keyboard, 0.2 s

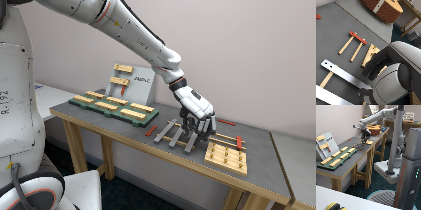R 160 342 492, -1 100 0, 90 1 -44, 32, tips 21 40 177, 34 93 178, 9 94 178, -14 57 94, -30 56 84. Base. Camera 392, 3 42 91, 100 -6 0

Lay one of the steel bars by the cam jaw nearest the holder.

> f6 s1 x1
